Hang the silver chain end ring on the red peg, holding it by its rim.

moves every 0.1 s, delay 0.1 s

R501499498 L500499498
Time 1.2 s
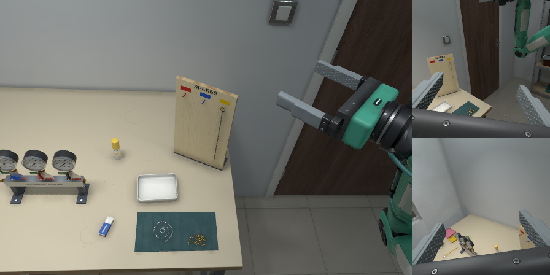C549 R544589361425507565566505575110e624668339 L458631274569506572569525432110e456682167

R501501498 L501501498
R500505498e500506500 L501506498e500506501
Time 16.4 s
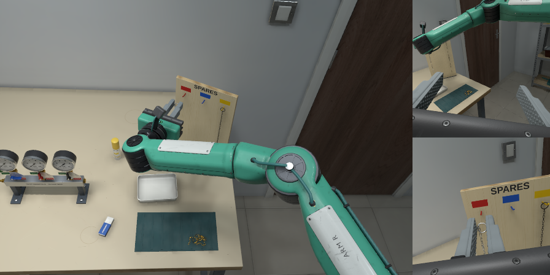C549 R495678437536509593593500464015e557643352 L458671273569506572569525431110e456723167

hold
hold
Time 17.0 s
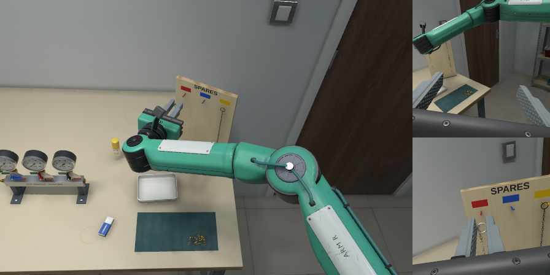C549 R495678437536509593593500464015e557643352 L458671273569506572569525431110e456723167

hold
hold
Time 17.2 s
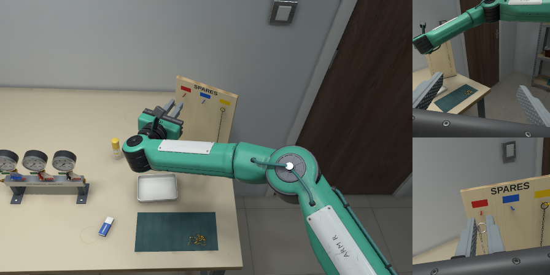C549 R495678437536509593593500464015e557643352 L458671273569506572569525431110e456723167

hold
hold
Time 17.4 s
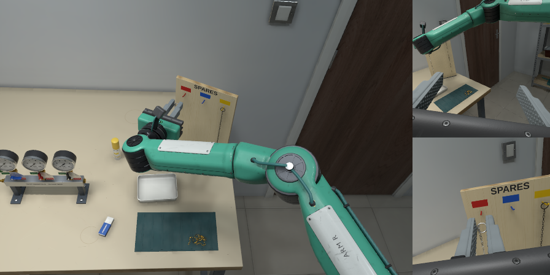C549 R495678437536509593593500464015e557643352 L458671273569506572569525431110e456723167

hold
hold
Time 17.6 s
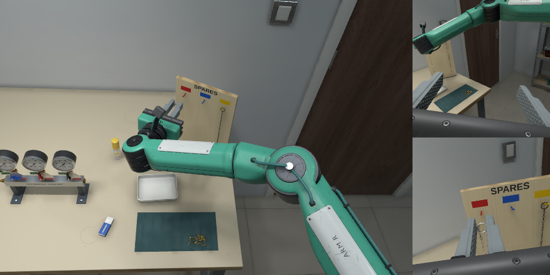C549 R495678437536509593593500464015e557643352 L458671273569506572569525431110e456723167

hold
hold
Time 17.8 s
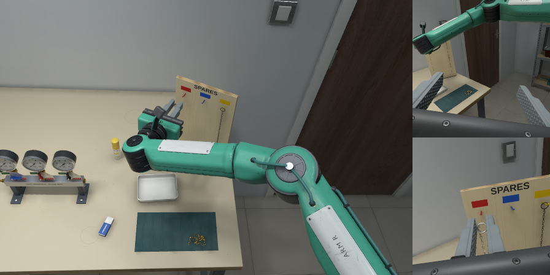C549 R495678437536509593593500464015e557643352 L458671273569506572569525431110e456723167

hold
hold
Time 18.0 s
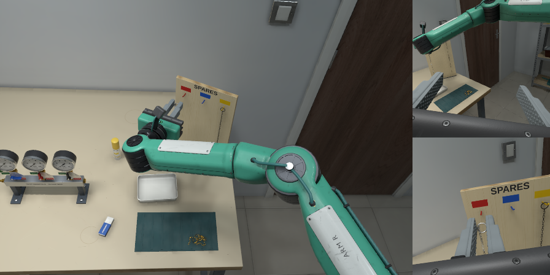C549 R495678437536509593593500464015e557643352 L458671273569506572569525431110e456723167

hold
hold
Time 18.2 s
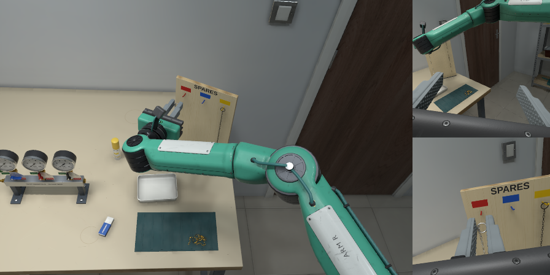C549 R495678437536509593593500464015e557643352 L458671273569506572569525431110e456723167

hold
hold
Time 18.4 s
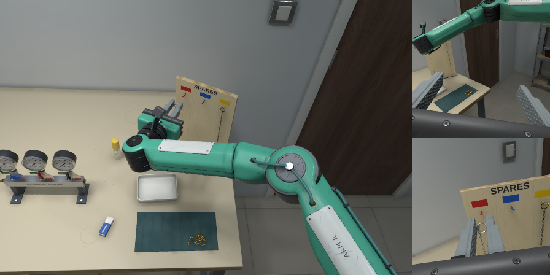C549 R495678437536509593593500464015e557643352 L458671273569506572569525431110e456723167

hold
hold
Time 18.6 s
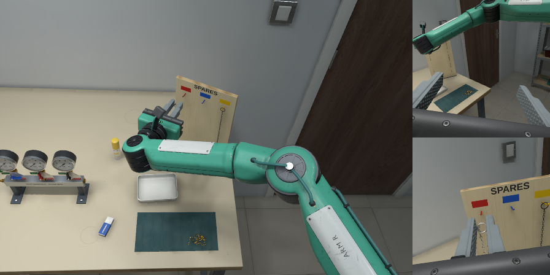C549 R495678437536509593593500464015e557643352 L458671273569506572569525431110e456723167

hold
hold
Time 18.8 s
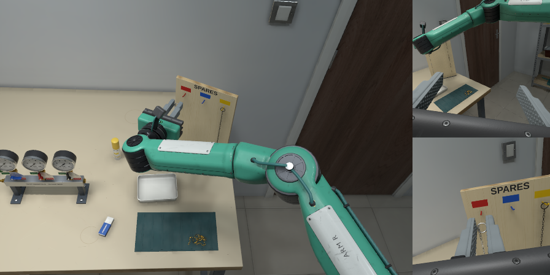C549 R495678437536509593593500464015e557643352 L458671273569506572569525431110e456723167

hold
hold
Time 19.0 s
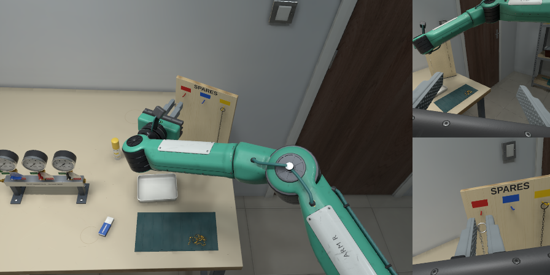C549 R495678437536509593593500464015e557643352 L458671273569506572569525431110e456723167

hold
hold
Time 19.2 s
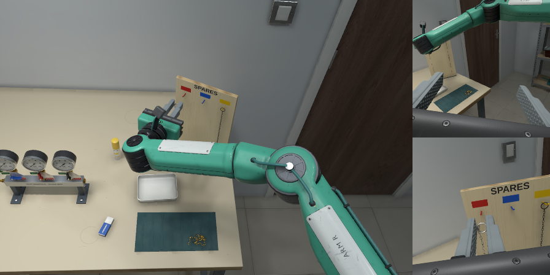C549 R495678437536509593593500464015e557643352 L458671273569506572569525431110e456723167

hold
hold
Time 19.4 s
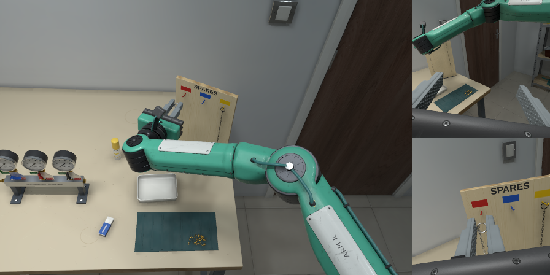C549 R495678437536509593593500464015e557643352 L458671273569506572569525431110e456723167

hold
hold
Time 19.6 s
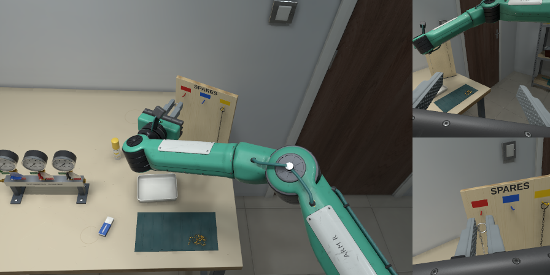C549 R495678437536509593593500464015e557643352 L458671273569506572569525431110e456723167

hold
hold
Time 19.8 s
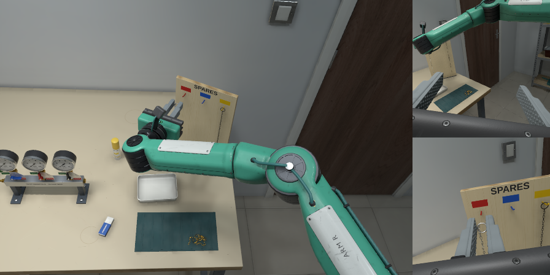C549 R495678437536509593593500464015e557643352 L458671273569506572569525431110e456723167

hold
hold
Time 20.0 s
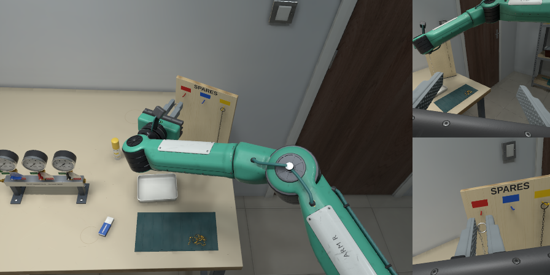C549 R495678437536509593593500464015e557643352 L458671273569506572569525431110e456723167

hold
hold
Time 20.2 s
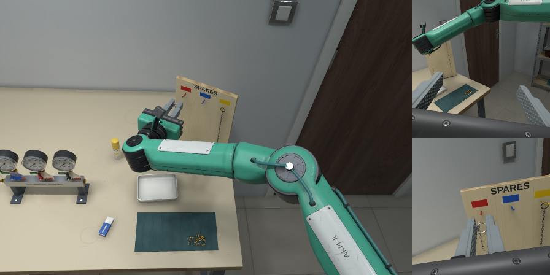C549 R495678437536509593593500464015e557643352 L458671273569506572569525431110e456723167

hold
hold
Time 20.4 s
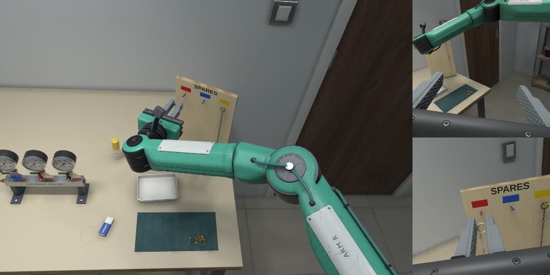C549 R495678437536509593593500464015e557643352 L458671273569506572569525431110e456723167

hold
hold
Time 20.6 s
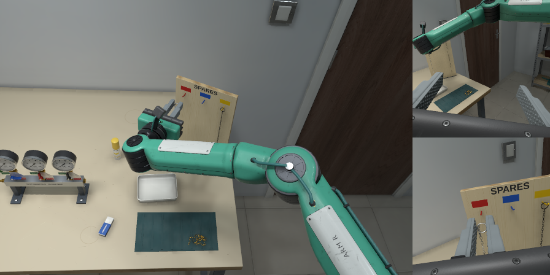C549 R495678437536509593593500464015e557643352 L458671273569506572569525431110e456723167

hold
hold
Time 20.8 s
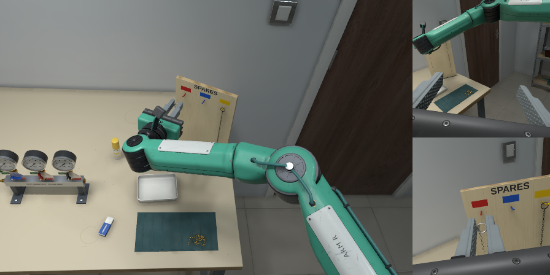C549 R495678437536509593593500464015e557643352 L458671273569506572569525431110e456723167

hold
hold
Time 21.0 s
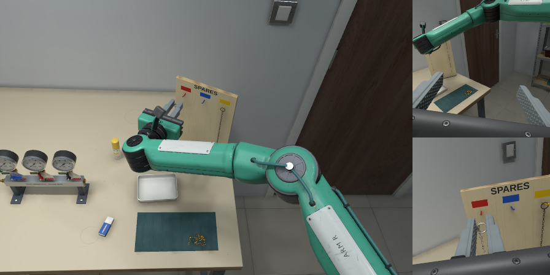C549 R495678437536509593593500464015e557643352 L458671273569506572569525431110e456723167

hold
hold
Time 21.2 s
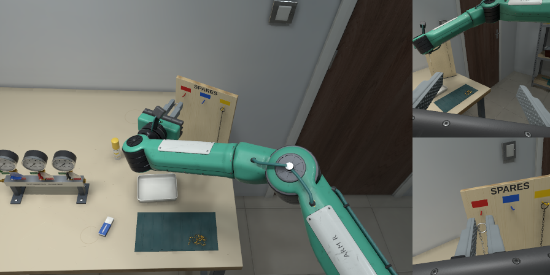C549 R495678437536509593593500464015e557643352 L458671273569506572569525431110e456723167

hold
hold
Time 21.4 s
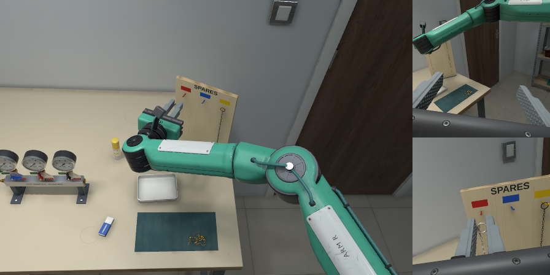C549 R495678437536509593593500464015e557643352 L458671273569506572569525431110e456723167

hold
hold
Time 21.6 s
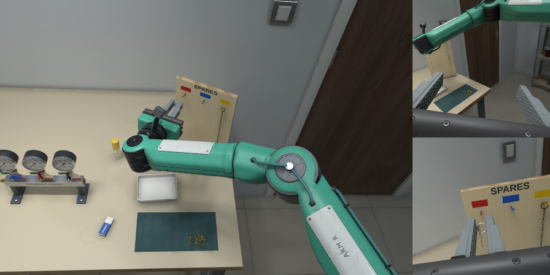C549 R495678437536509593593500464015e557643352 L458671273569506572569525431110e456723167

hold
hold
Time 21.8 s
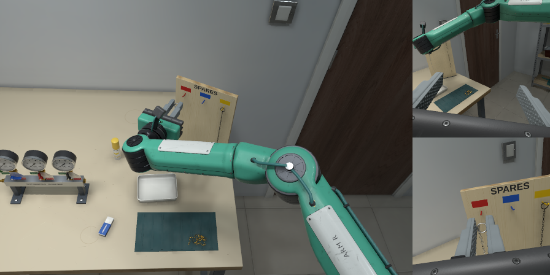C549 R495678437536509593593500464015e557643352 L458671273569506572569525431110e456723167

hold
hold
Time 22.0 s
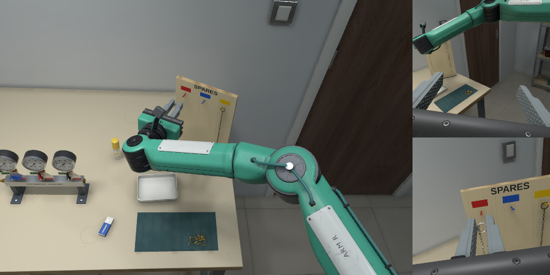C549 R495678437536509593593500464015e557643352 L458671273569506572569525431110e456723167

hold
hold
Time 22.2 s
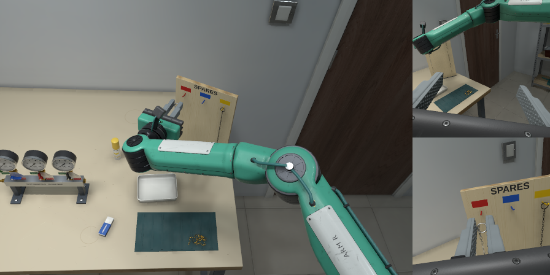C549 R495678437536509593593500464015e557643352 L458671273569506572569525431110e456723167

hold
hold
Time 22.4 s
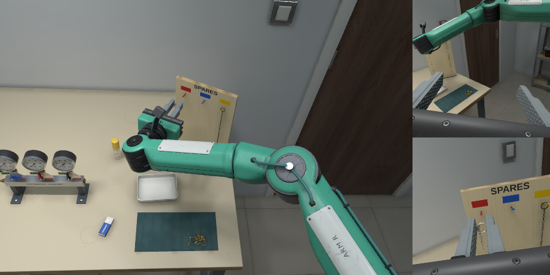C549 R495678437536509593593500464015e557643352 L458671273569506572569525431110e456723167

hold
R501498499
R502498501
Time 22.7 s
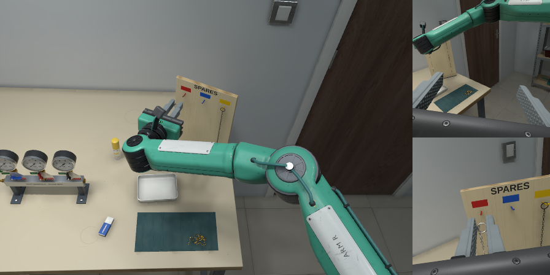C549 R495678437536509593593500464015e557643352 L458671273569506572569525431110e456723167

R503498505
R504498510
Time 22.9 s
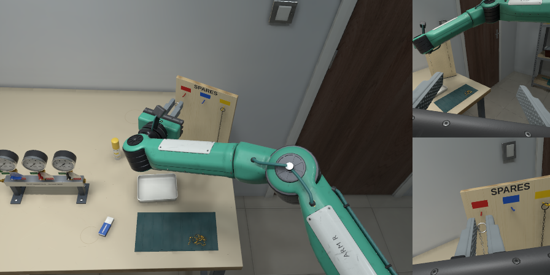C549 R496678439536509593593500464015e557643352 L458671273569506572569525431110e456723167

R505498514
R506498515
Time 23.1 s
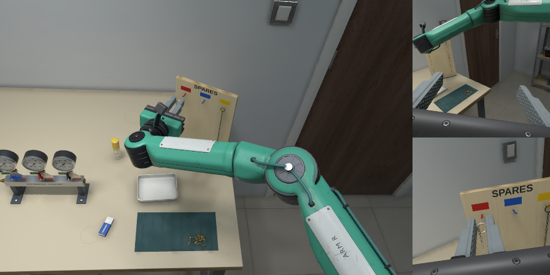C549 R497678443537509593593500463015e557644352 L458671273569506572569525431110e456723167

R506499513
R505500510
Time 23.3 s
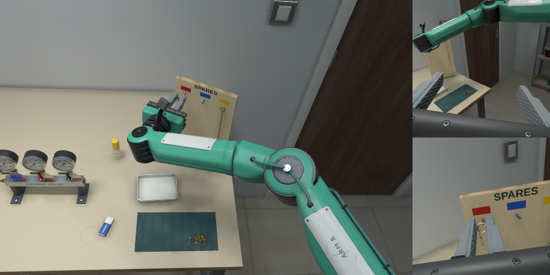C549 R498678446537509593593500463015e557645352 L458671273569506572569525431110e456723167

R503501506
R503501504
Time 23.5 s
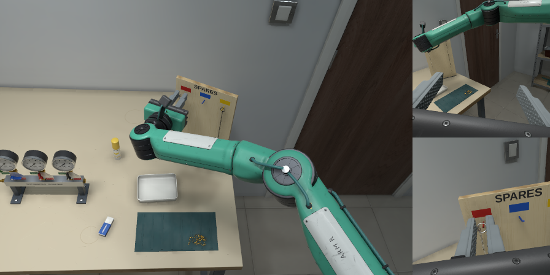C549 R498679448536509593593500463015e556646352 L458671273569506572569525431110e456723167

R503501503
R503501503
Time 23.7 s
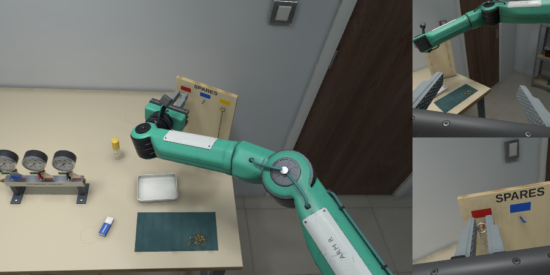C549 R499680449536509593593500464015e556646352 L458671273569506572569525431110e456723167

R502501502
R502501502
